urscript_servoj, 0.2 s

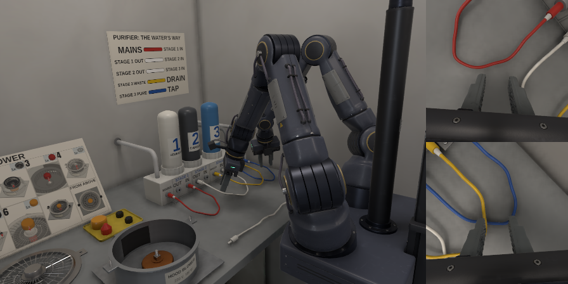R joints -37 38 -34 111 -34 35 76, 468 -221 84, 19 -31 -93, -66 -74 11, 31. L joints -51 45 -30 109 -28 29 94, 468 56 82, 33 14 -93, 66 -74 12, 31. Torso joints 512. Base. Camera -203 792 528, 67 -69 -27, -73 -68 -6
servoj([-0.6377, 0.6691, -0.6016, 1.9294, -0.5937, 0.6129, 1.3241]) # right
rq_move(183) # right
servoj([-0.8964, 0.7909, -0.5166, 1.8946, -0.4903, 0.5140, 1.6490]) # left
rq_move(183) # left
set_torso([0.512])
set_base([0.000, 0.000, 0.0000])

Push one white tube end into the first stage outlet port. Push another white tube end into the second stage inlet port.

servoj([-0.7133, 0.6575, -0.6555, 2.0008, -0.5548, 0.6199, 1.4774]) # right
servoj([-0.9712, 0.7693, -0.6015, 1.9880, -0.4612, 0.5349, 1.7791]) # left
